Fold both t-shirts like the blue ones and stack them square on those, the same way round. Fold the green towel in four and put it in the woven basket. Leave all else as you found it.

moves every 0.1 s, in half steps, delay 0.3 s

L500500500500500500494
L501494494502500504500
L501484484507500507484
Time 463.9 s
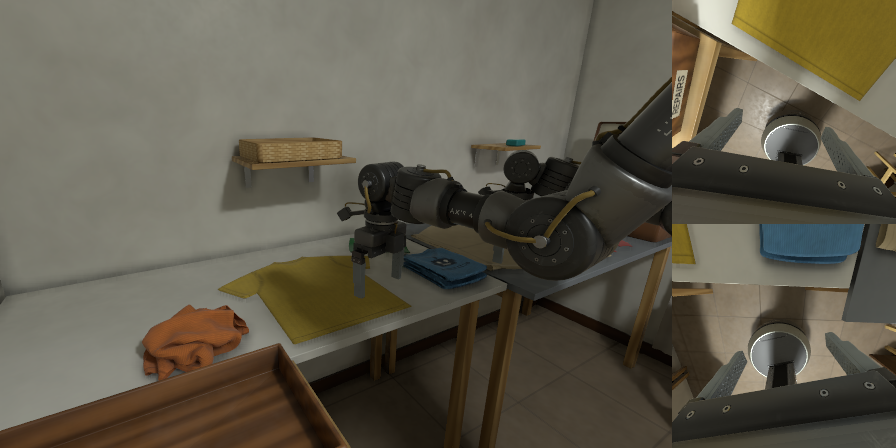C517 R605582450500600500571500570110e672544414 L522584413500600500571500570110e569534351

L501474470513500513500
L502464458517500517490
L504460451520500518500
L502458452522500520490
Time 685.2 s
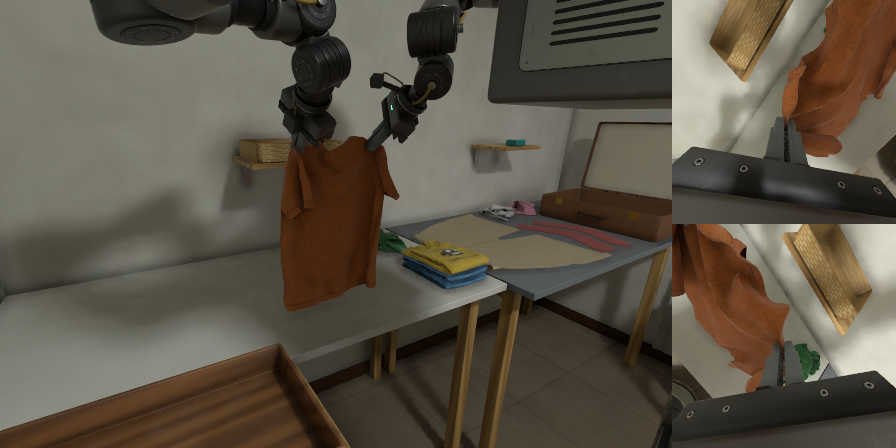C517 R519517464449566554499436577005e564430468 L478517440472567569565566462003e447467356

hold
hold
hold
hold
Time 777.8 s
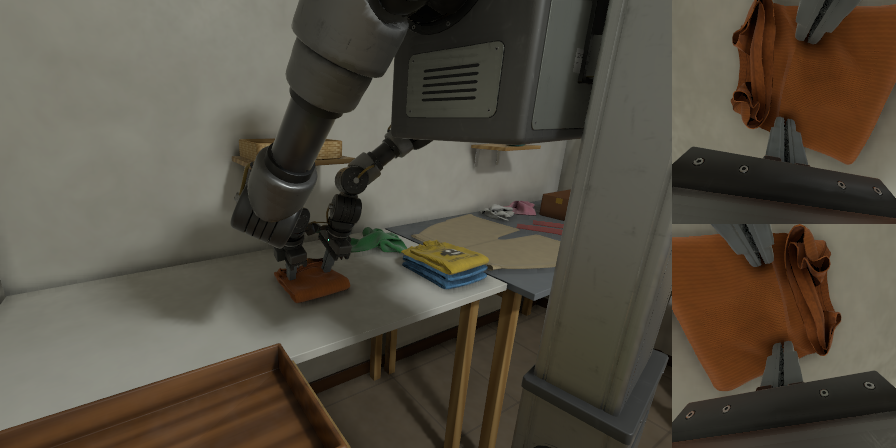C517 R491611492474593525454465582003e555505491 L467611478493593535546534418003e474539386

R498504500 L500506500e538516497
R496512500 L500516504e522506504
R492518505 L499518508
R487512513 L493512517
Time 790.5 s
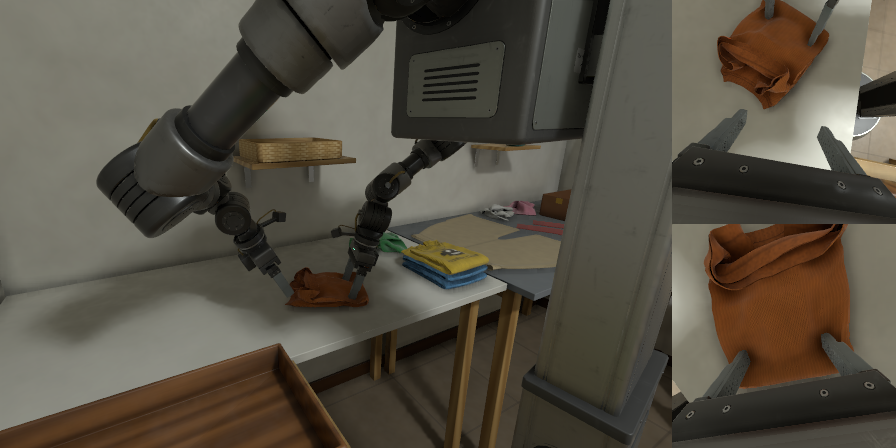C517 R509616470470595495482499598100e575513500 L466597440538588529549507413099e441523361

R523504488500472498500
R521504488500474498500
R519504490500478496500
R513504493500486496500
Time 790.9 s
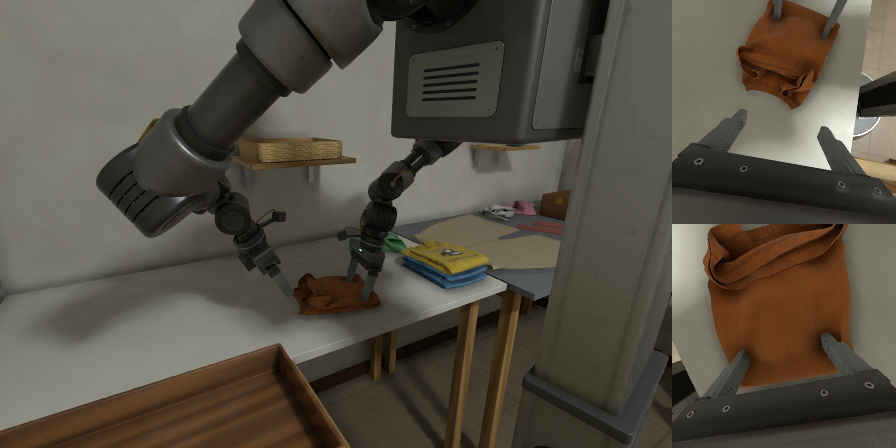C517 R514616467473596489463500593100e575511501 L466597440538588529549507413099e441523361

hold
hold
hold
hold
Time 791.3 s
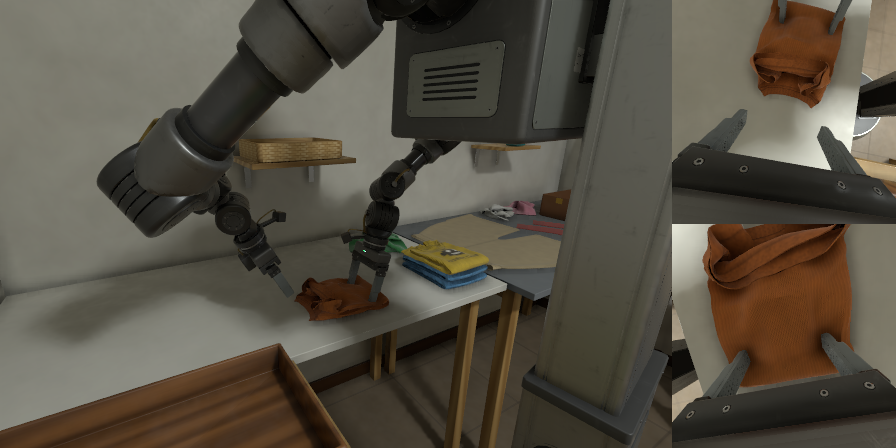C517 R517616466476596486451500587100e575510502 L466597440538588529549507413099e441523361

hold
L513500509498500500500
L528502518
R504504500500498500500 L542504526496500498500
L551506532496502498500
L553506534496502498500
L553508534496502498500
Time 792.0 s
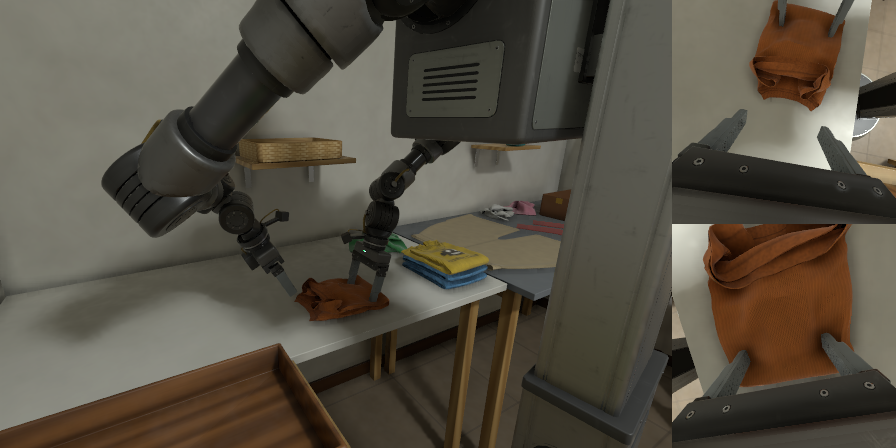C517 R517616466476596486451500587100e575510502 L470597442538588528549506413099e443524365

L553512532
L553512532498500498500
L555516531498500498500
L557516531498500498500
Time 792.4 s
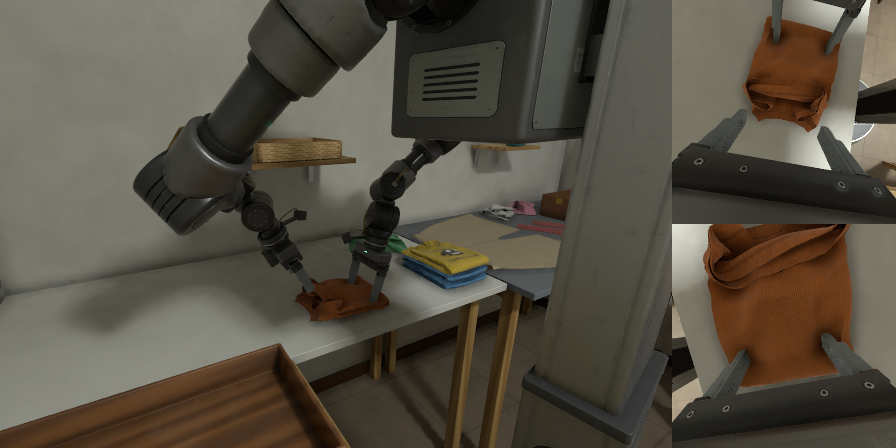C517 R517616466475596486451500587100e575510502 L481599449540588524548503412099e448526374

L557522529
L555528529
L540536523
L525542514
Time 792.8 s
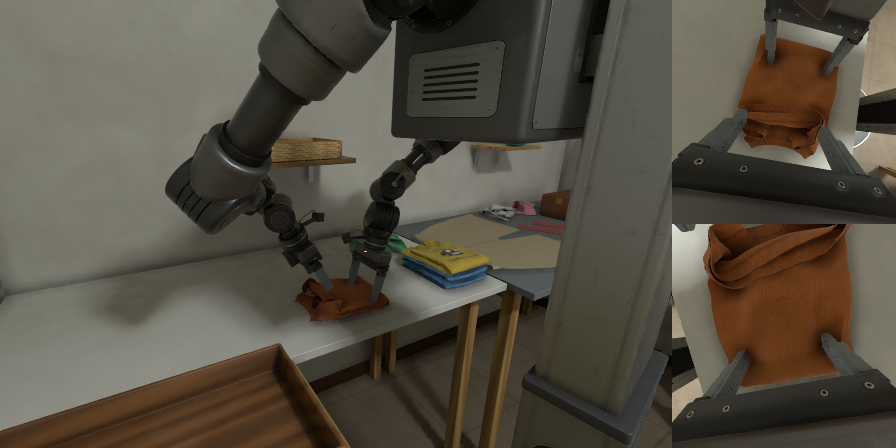C517 R517616466475596486451500587100e575510502 L492602455541588523548501412099e455529381

L510540505
L504534502
L494522497
L490510495
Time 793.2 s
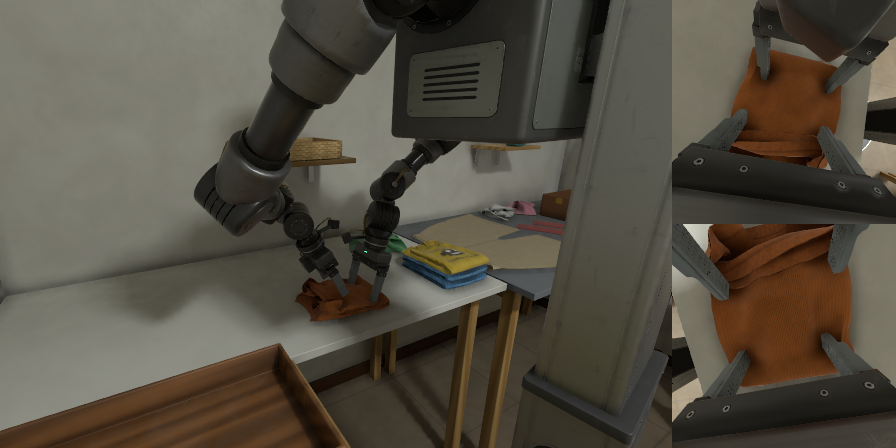C517 R517616466475596486451500587100e575510502 L499610459541588523548501412099e462532386

L481504492
L477502488
L473502484
L473502484
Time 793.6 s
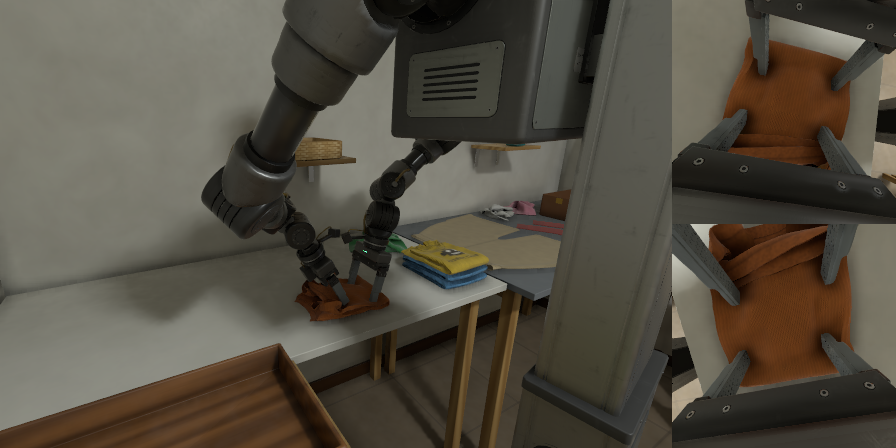C517 R517616466475596486451500587100e575510502 L498614459541588523548501412099e462532385

L473502484
L471500484
L473500486
L473502484
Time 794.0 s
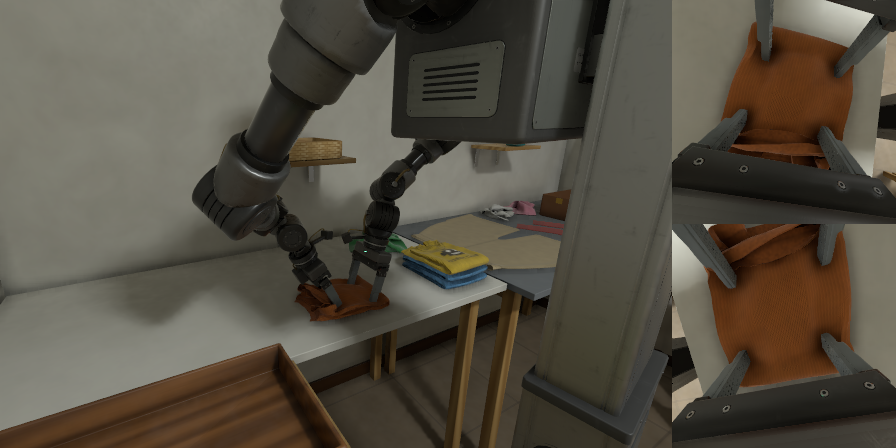C517 R517616466475596486451500587100e575510502 L493614456541588523548501412099e459532382

L473504484
L471504484
L471502484
L471502484
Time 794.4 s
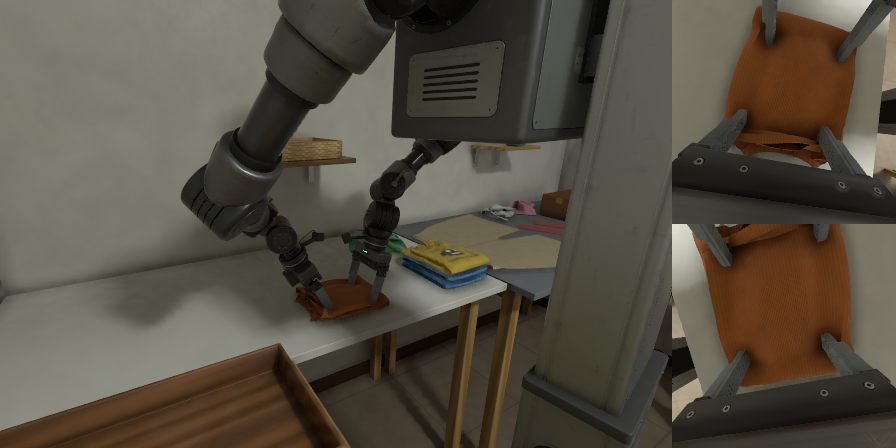C517 R517616466475596486451500587100e575510502 L487614453541588523548501412099e456531379

L473502484
L473502484
L473498484
L475494486
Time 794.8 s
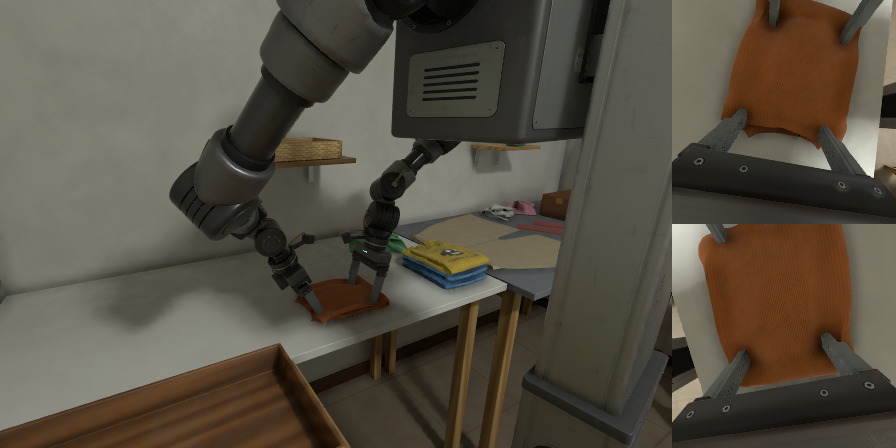C517 R517616466475596486451500587100e575510502 L482615449541588523548501412099e453530377

L475488488
L475478486
L475462486
L475448484
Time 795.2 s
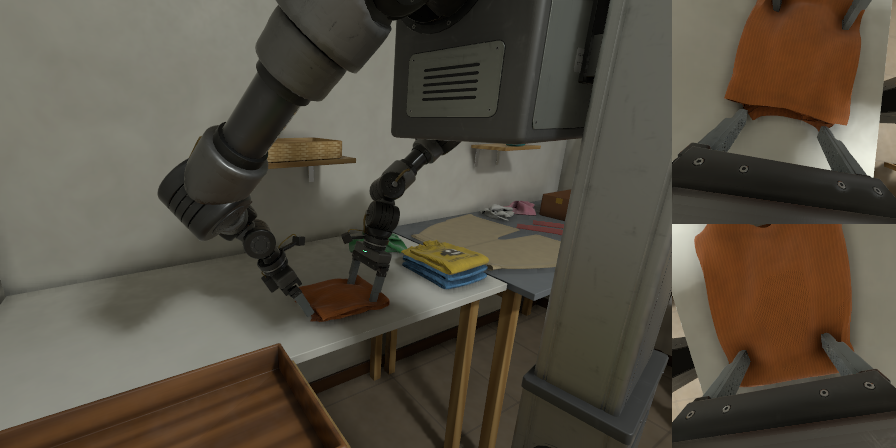C517 R517616466475596486451500587100e575510502 L476614446541588523548501412099e450528374

L475436484
L473434486
L481456492
hold
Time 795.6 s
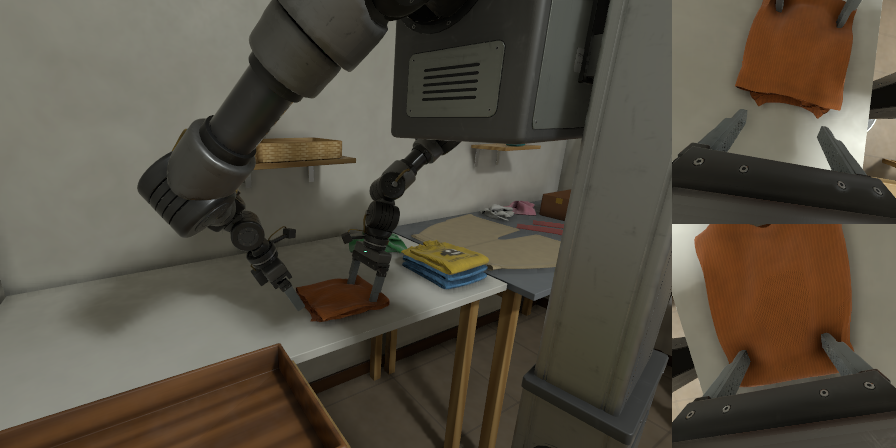C517 R517616466475596486451500587100e575510502 L471605443540588523548501412099e444525369

L502500500
hold
hold
R504504504500494498500 L500498502502500502500
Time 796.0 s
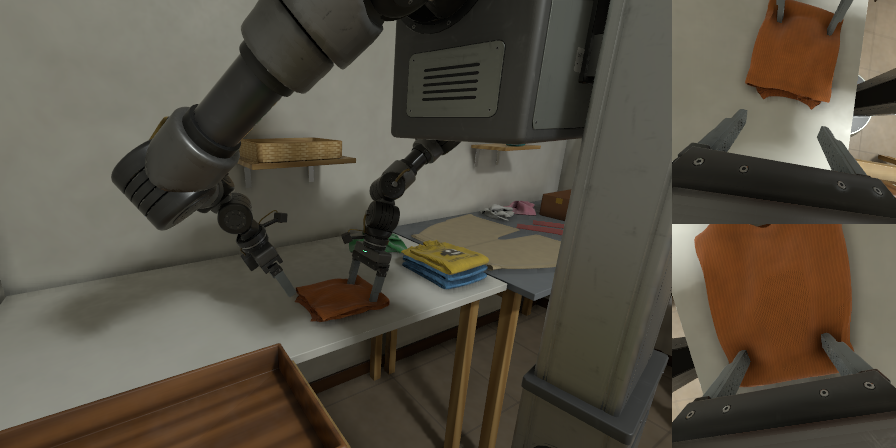C517 R517616466475596486451500587100e575510502 L468598441541588523548501412099e442522367

R507504507502486496500 L502498502502500504500
R509504509502482496500 L502496504504500506500
R509504511504480496500 L504496506507498507500
R509504515503478494500 L503496506507498507500
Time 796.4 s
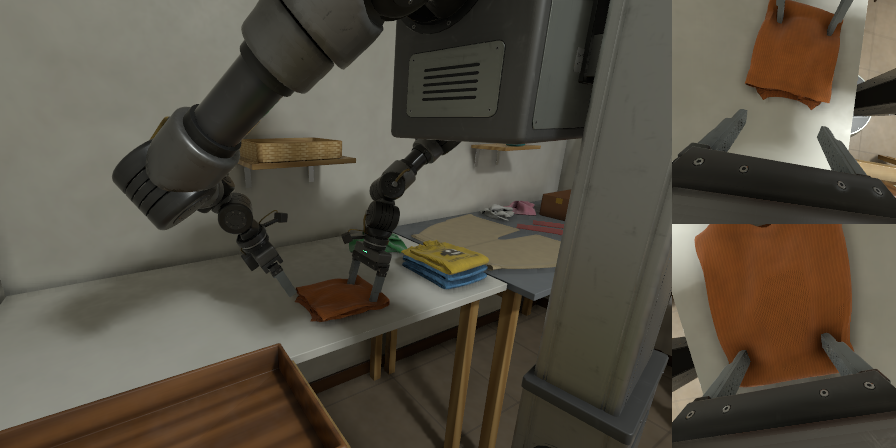C517 R517616466476596486449500586100e574509502 L468598442540588524548502412099e442522367

R509504515503476494500 L503496506507498507500
R509504515504476496500 L501494506509498507500
R511504515506476496500e480484500 L503496506509498507500
R511504517505474494500e478484498 L504496506507498507500
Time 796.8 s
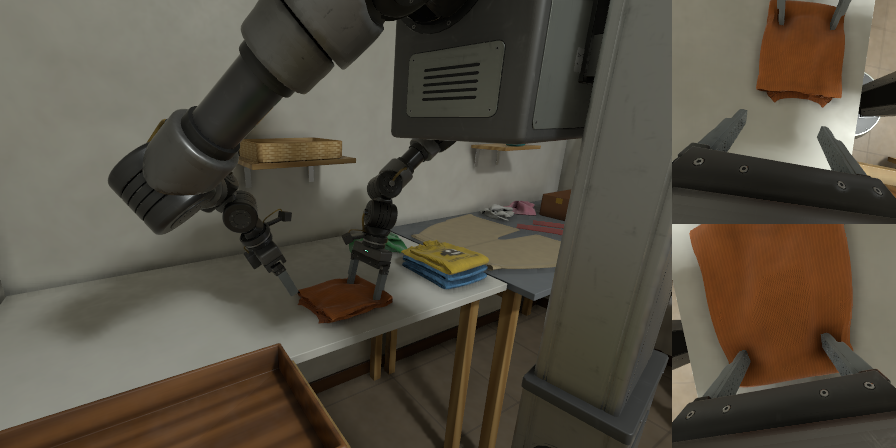C517 R518616468481597485437500577100e572507502 L469597443535589528549508413099e442523364

R512504521505472494500e484492495 L505496508507500507500
R512504521507468493500e492500495 L503496508507500509500
R514504523509466493500e490498495 L503496506507498509500
R516504523509466493500e490500495 L504496506507498507500
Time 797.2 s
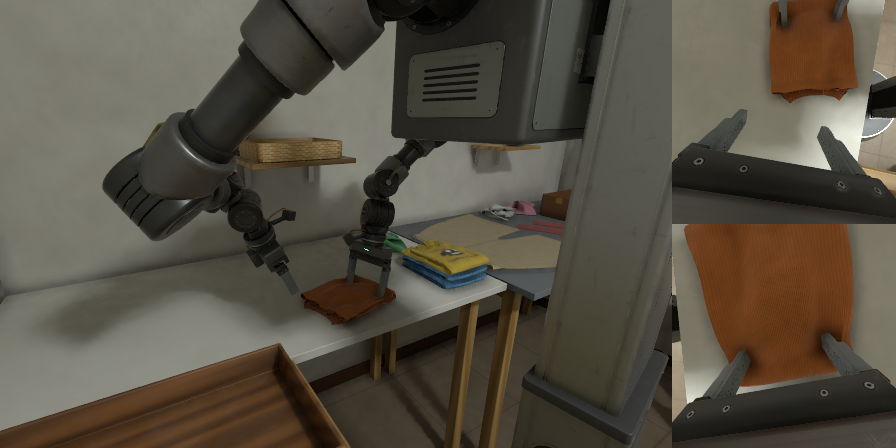C517 R520616471487598485424500565100e568504502 L469596444530589533549515414099e442525361

R516504525509464493500e492500495 L503496506507498507500
R516506521510464495500e494500497 L503496506509498507500
R518506519508464497500e496500498 L503496506509498507500
R521504516508464497500e502502500 L503496506507498507500
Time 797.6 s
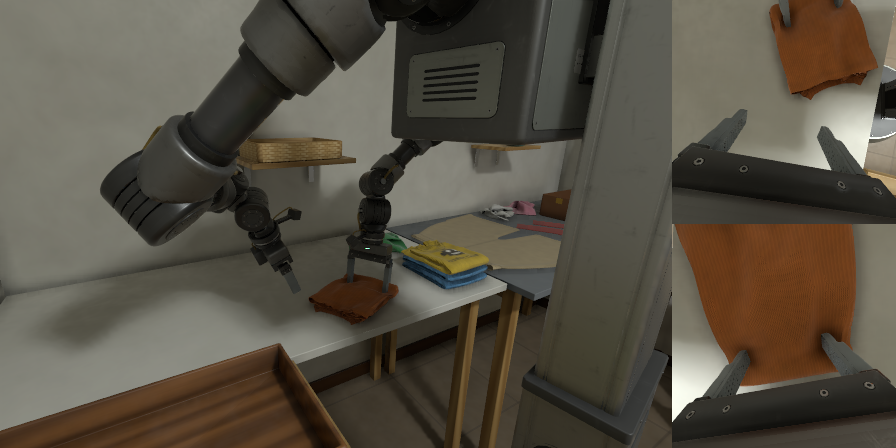C517 R522616475494599488411500546100e567504501 L470595445525589538549522415099e442526359

R523504516508464497500e502500502 L505494508507500507500
R523506514508462497500e500498502 L505496508507500509500
R523506514508462497500e504500504 L505496508507498509500
R525504512506462497500e512504505 L503496506507498507500
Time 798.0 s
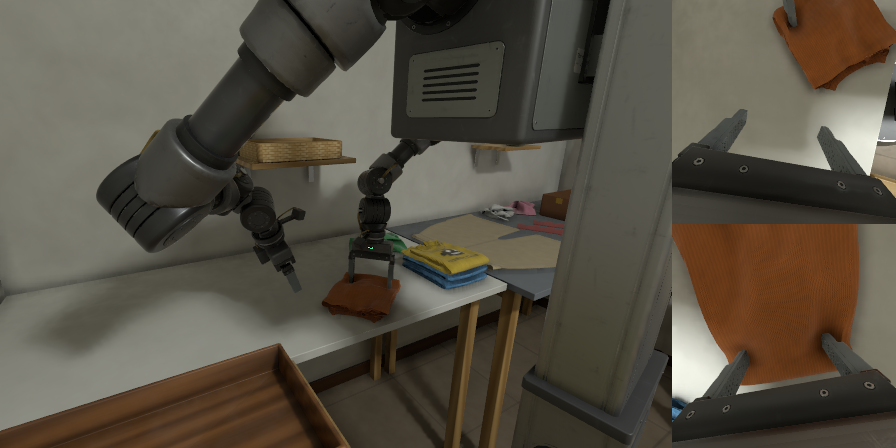C517 R525617479498600493403500522100e567503501 L470594446519588543548529417099e443527356

R525506510506462499500 L503496506509498507500
R525506510506464499500 L503496506509498507500
R523504510504464500500e511500507 L504496506507498507500
R523506510502466500500e521506508 L503494506507498507500
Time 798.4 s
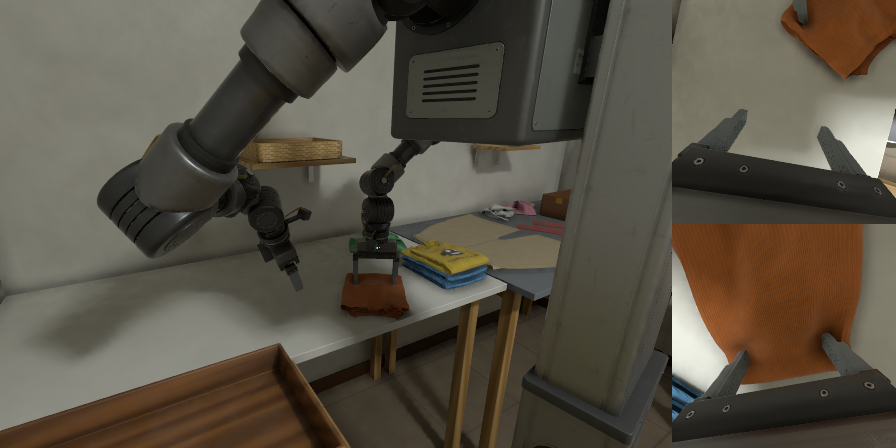C517 R529617481500600497400500497100e568503503 L471593447514587547547536419099e444528354

R523506508502468500500e519504506 L503496506507498509500
R525506506502472500500e510500505 L503496506507500509500
R524506502502472498500e514504505 L505496508509500507500
R526506496500472498500e523512506 L503496508509498507500
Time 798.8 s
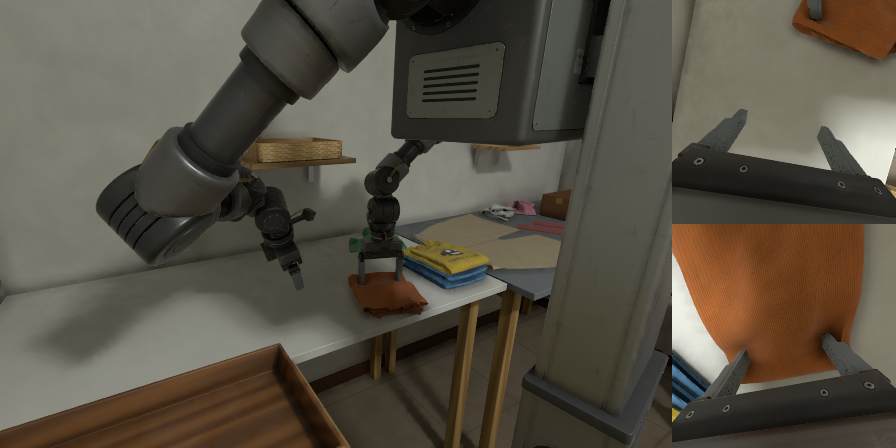C517 R532617483499600499404499473100e571503504 L471592449509585552546543422099e445529352

R525506492500474498500 L503496506507498507500
R525506490500480500500 L504496506507498509500
R523504488500486500500 L505496508509498509500
R521506486 L505496508509498507500
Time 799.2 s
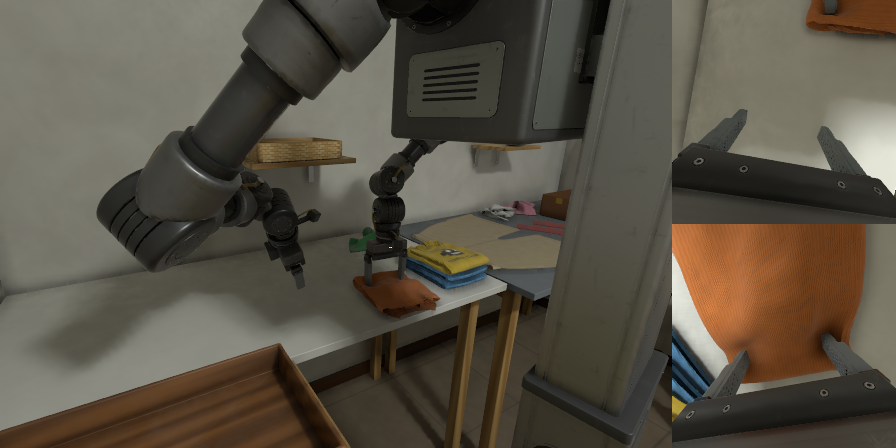C517 R537617483500600500411500455100e574503506 L472592450503583556544549425099e447531350

R519506484 L503494506507498507500
R517504483 L503494506507500507500
R518504480 L503496506507500509500
R518506478 L503496506509498509500
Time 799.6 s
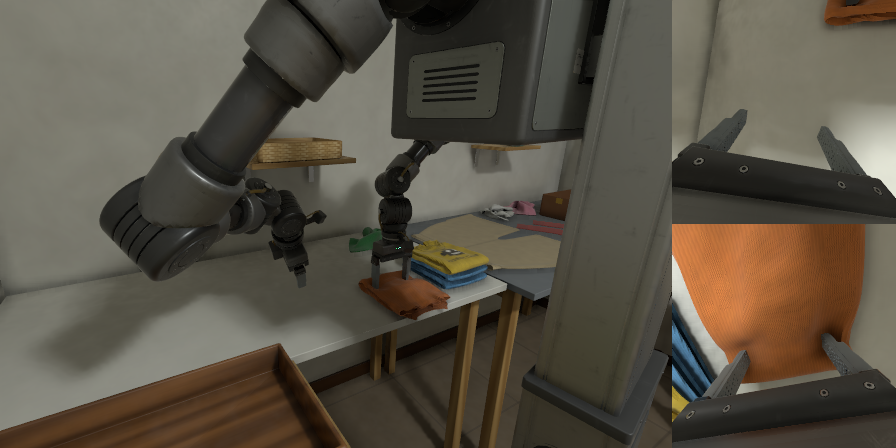C517 R540617480499600500414499448100e576503506 L473591451498580560542556428099e448533348

R518506476 L504496506509498507500
R518504476 L502496504506498505500
R518504476
R513506485 L500498502502500502500
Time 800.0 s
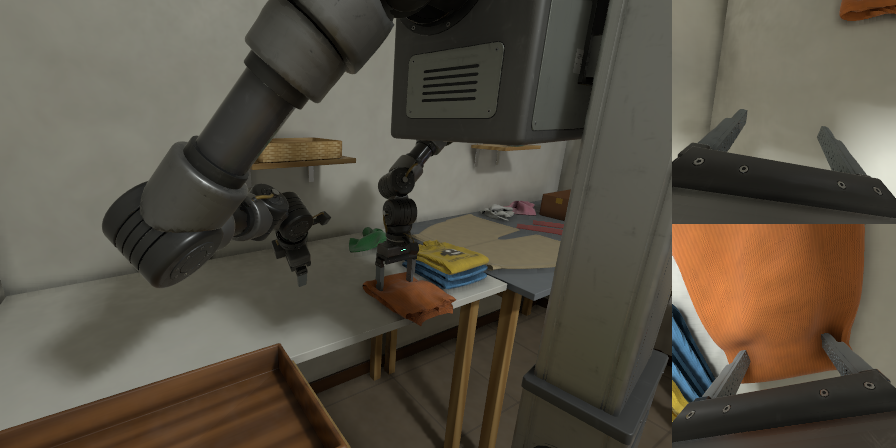C517 R543617477499600500414500448100e577504506 L473590452493576564539562432099e450534346

hold
hold
hold
hold
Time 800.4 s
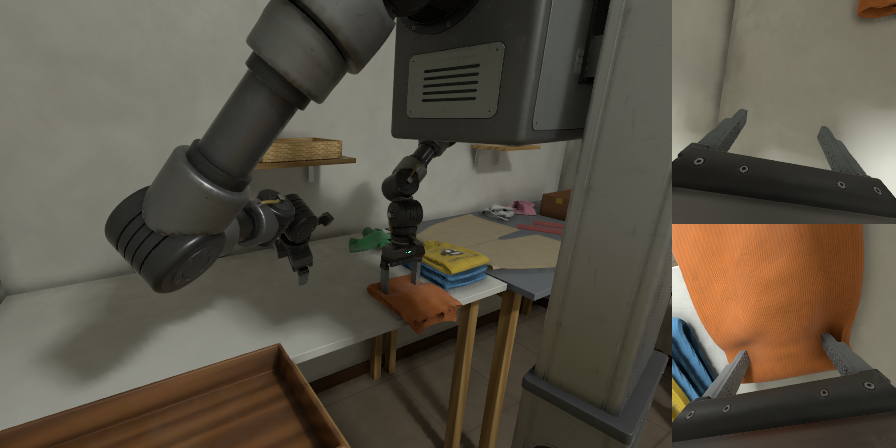C517 R545617473500600500414500448100e578505506 L474589453491574566538564433099e450535346

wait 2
R502486498
R502466498500502500500
R496448504504510502500
R493438509508520503500
R483438515511528507500
